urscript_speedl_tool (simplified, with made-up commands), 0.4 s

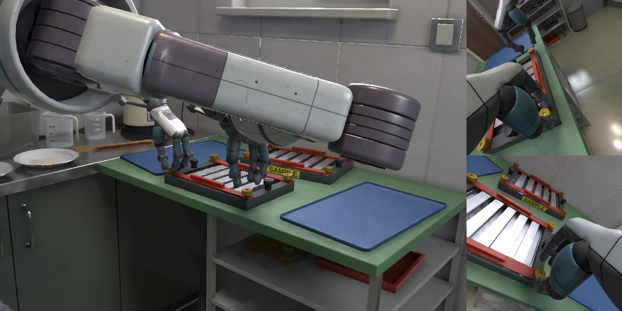R 41 396 1203, 0 100 0, 71 0 71, 35, tips 21 30 153, 29 86 155, 6 85 154. L -171 420 1385, 0 100 0, -81 0 59, 16, tips 26 -40 153, 30 -77 155, 6 -75 154. Base. Camera 477, 1 27 96, 100 -2 0

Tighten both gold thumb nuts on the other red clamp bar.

right: speedl(in_tool([0.000, 0.000, -0.023, 0.00, 0.00, 0.00]), a=5)
right: rq_move(180)
right: set_thumb([0.000, 0.000, 0.000])
right: set_index([0.000, 0.000, 0.000])
right: set_middle([0.000, 0.000, 0.000])
left: speedl(in_tool([0.000, 0.000, 0.000, 0.00, 0.00, 0.00]), a=5)
left: rq_move(250)
left: set_thumb([0.009, 0.034, 0.012])
left: set_index([0.000, -0.028, 0.010])
left: set_middle([-0.001, -0.009, 0.003])
set_base([0.000, 0.000, 0.000])
